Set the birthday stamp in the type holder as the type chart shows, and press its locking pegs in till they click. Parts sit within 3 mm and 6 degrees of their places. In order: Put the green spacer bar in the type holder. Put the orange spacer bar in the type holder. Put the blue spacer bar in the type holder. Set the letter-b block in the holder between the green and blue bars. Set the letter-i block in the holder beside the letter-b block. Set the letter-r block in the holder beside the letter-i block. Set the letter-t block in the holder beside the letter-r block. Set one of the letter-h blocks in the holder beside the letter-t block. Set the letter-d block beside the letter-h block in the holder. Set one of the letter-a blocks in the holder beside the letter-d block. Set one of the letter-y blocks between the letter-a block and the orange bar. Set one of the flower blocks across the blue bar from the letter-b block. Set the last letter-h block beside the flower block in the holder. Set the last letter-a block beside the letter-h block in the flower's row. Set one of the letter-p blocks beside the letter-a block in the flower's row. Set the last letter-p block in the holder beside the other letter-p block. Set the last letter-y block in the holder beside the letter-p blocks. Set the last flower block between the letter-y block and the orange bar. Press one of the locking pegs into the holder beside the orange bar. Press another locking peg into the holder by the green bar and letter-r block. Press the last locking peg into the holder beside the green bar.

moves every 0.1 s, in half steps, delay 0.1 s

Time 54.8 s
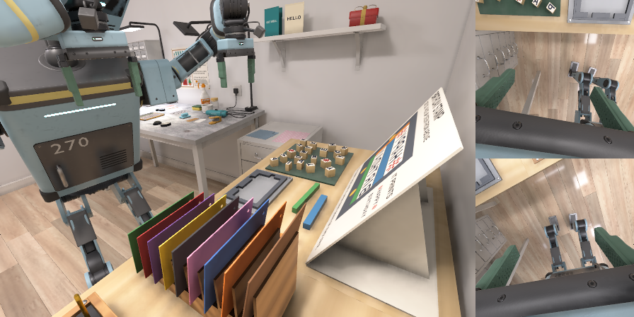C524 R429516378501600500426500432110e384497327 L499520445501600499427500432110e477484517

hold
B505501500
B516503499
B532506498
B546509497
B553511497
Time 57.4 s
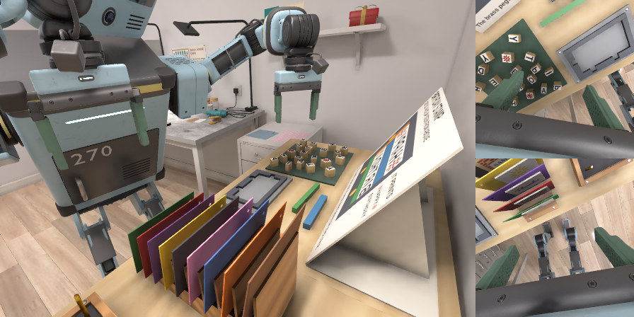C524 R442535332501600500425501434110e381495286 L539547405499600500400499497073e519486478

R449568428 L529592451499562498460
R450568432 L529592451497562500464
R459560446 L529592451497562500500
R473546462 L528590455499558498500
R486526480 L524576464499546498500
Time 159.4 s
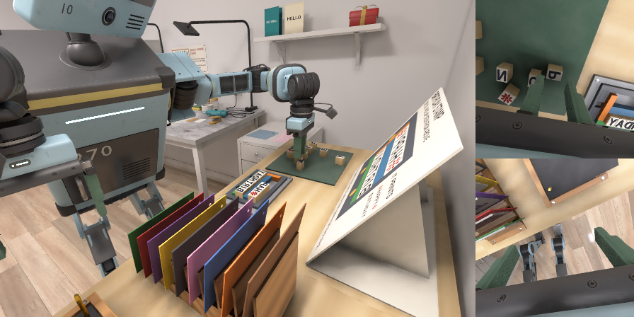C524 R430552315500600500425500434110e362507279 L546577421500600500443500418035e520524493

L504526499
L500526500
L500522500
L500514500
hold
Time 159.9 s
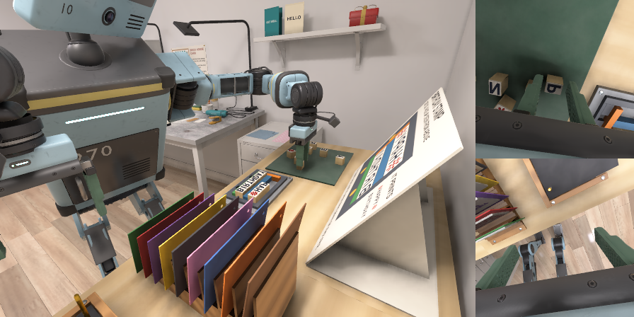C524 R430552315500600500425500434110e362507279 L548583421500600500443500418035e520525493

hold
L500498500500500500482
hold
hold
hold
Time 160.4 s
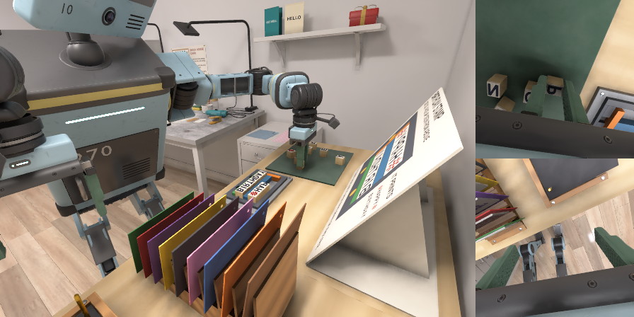C524 R430552315500600500425500434110e362507279 L548583421500600500443500418024e520525493

L500496500
L500468500500500500493
L502442499500500500504
L508446494
L515466490
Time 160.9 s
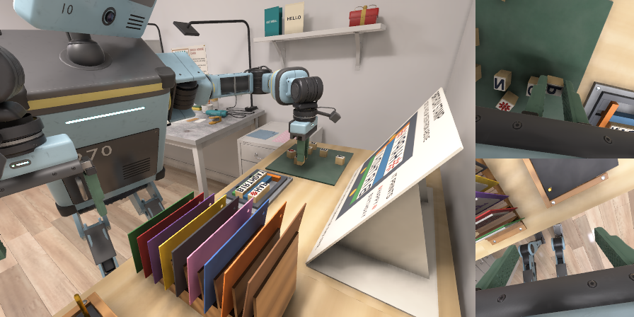C524 R430552315500600500425500434110e362507279 L548575421500600500443500418023e520524492

L512486492
L505496496
hold
hold
L500532500
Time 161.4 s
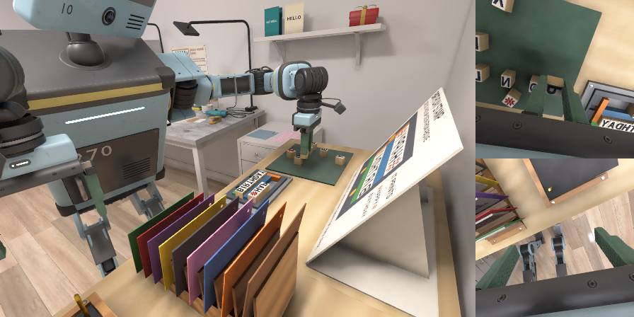C524 R430552315500600500425500434110e362507279 L550572419500600500443500418023e522525491

L500562500
L498558501
L500532500
L500514500
L500506500
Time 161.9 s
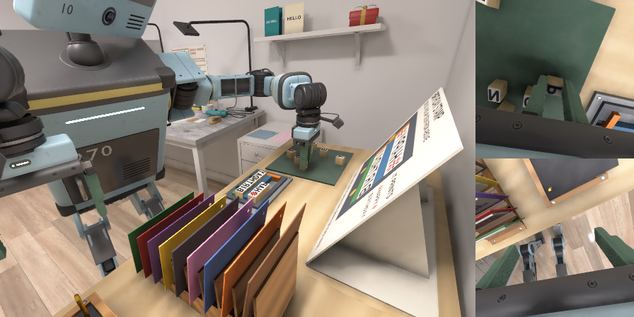C524 R430552315500600500425500434110e362507279 L550583419500600500443500418023e521527491

hold
hold
L500502500500500500510
L500502500500500500508
hold
hold
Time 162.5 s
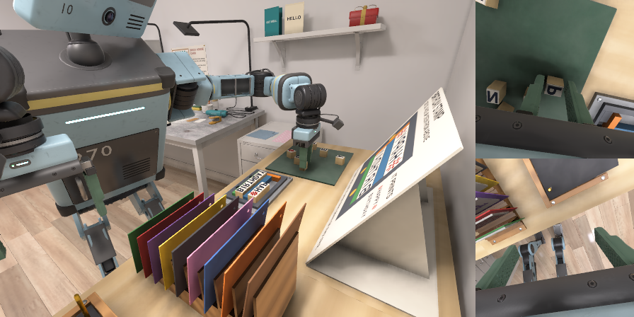C524 R430552315500600500425500434110e362507279 L550584419500600500443500418031e521527491

L500482500
L500452500
L500430500
L500424500e505486496
L498452501501500502504
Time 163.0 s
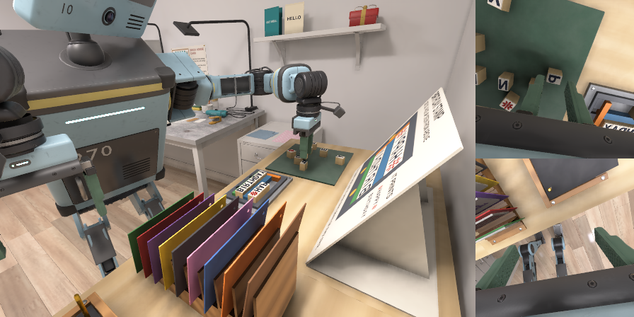C524 R430552315500600500425500434110e362507279 L549571419500600500443500418031e521525491

L495500504
L492534506
L492540506
L494528505
hold
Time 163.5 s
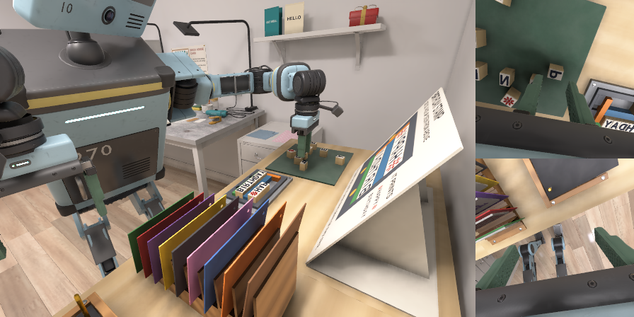C524 R430552315500600500425500434110e362507279 L548575420500600501443500418035e521524492

hold
L500502500
hold
L500512500
L500530497500502500500
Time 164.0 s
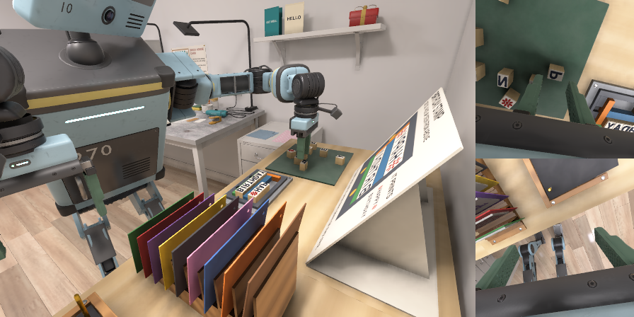C524 R430552315500600500425500434110e362507279 L548577420500600501443500418035e520524492

L500538497500504500500
L502532499
L500520500
hold
L500500500499500498482
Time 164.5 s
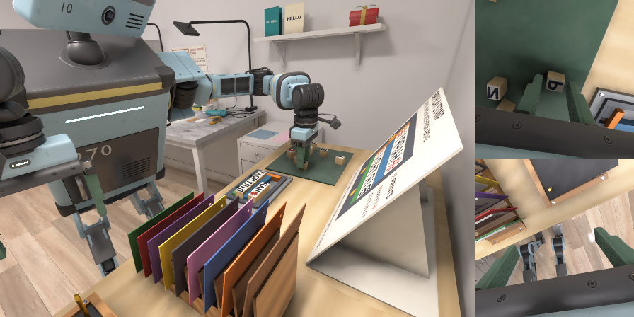C524 R430552315500600500425500434110e362507279 L548584420500600501442501419035e521525492

hold
L500500500
hold
L500482500
L500450500500500500493
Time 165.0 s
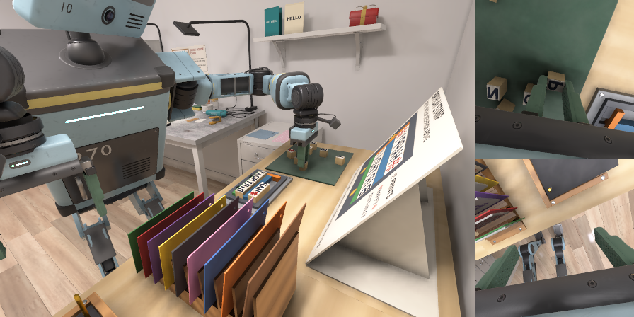C524 R430552315500600500425500434110e362507279 L548582420500600500442501419023e520525492

L491440489498514501504
L472460474498540501500
L454480458500566500500
L441490446500586500500
L433492436501598502500e528520447
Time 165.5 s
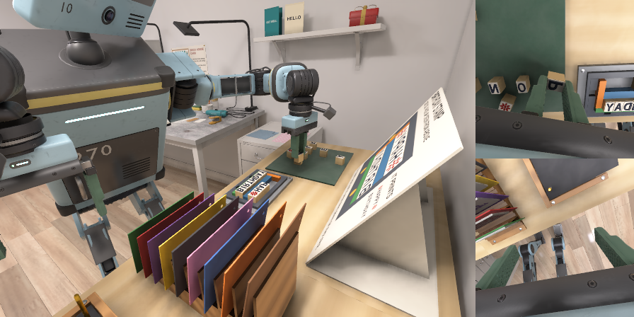C524 R430552315500600500425500434110e362507279 L539573412500600500412500452023e523527487

L430496436501600502500e527522443
L431498438500600500500e525526437
L428504438498600501500e523530431
L436508444498590501500e519526436
L451512455498572501500e513518444
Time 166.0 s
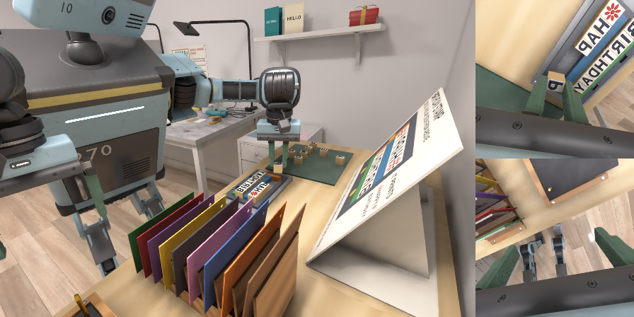C524 R430553315500600500425500434110e362507279 L521573395500600500408500540023e530534470

L468510472498544501500
L487504488500520500500
hold
hold
L500500500
L498510501
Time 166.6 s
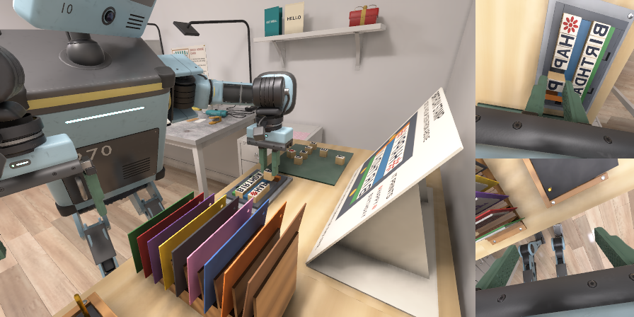C524 R430552315500600500425500434110e362507279 L517574391500600500418500558023e531535465

L498528501496500498500
L496532501
L494520500
L493512498
L496518498
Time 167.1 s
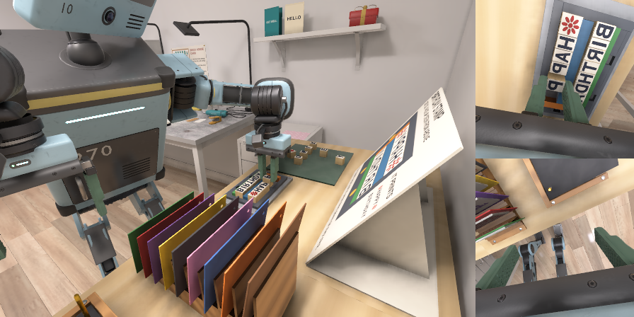C524 R430552315500600500425500434110e362507279 L516579391501600499418502558023e531537467

L500520500
hold
L500502500
hold
hold
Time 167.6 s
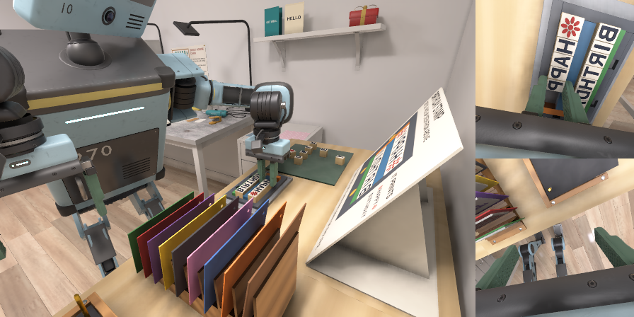C524 R430552315500600500425500434110e362507279 L516582391501600499418502558023e530538467

L500500500500500500510
L500500500500500500507
hold
hold
L500482500
